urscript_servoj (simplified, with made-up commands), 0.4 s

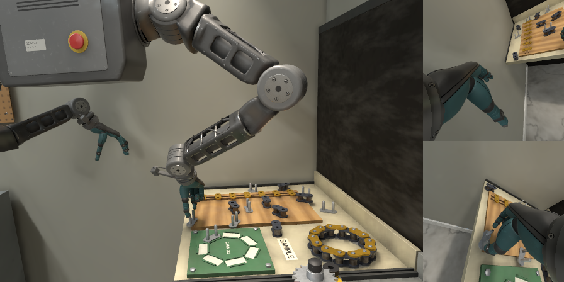R joints -25 58 -57 123 -38 -62 100, 173 -229 59, -1 0 -100, 99 -15 -1, 31, tips 15 15 125, 15 79 125, 6 43 74, -10 40 66. L joints -17 21 -17 130 27 -71 -18, 352 121 209, -1 -1 -100, -71 71 0, 96, tips 15 12 123, 21 -106 124, 4 -106 125, -13 -107 122. Torso joints 609. Base. Camera -713 -439 456, 97 14 -18, 14 -99 -5
right: servoj([-0.4411, 1.0046, -0.9939, 2.1428, -0.6601, -1.0781, 1.7484])
right: rq_move(173)
right: set_thumb([0.015, 0.015, 0.125])
right: set_index([0.015, 0.079, 0.125])
right: set_middle([0.006, 0.043, 0.074])
right: set_ring([-0.010, 0.040, 0.066])
left: servoj([-0.2947, 0.3742, -0.2920, 2.2724, 0.4672, -1.2437, -0.3061])
left: rq_move(0)
left: set_thumb([0.015, 0.012, 0.123])
left: set_index([0.021, -0.106, 0.124])
left: set_middle([0.004, -0.106, 0.125])
left: set_ring([-0.013, -0.107, 0.122])
set_torso([0.609])
set_base([0.000, 0.000, 0.0000])

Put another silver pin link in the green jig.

right: servoj([-0.4195, 0.9816, -1.0161, 2.0925, -0.6773, -1.0588, 1.7683])
right: rq_move(190)
right: set_thumb([0.015, 0.021, 0.124])
right: set_index([0.015, 0.073, 0.125])
right: set_ring([-0.010, 0.040, 0.065])
left: servoj([-0.2938, 0.3742, -0.2917, 2.2741, 0.4676, -1.2458, -0.3054])
set_base([0.000, 0.000, 0.0004])
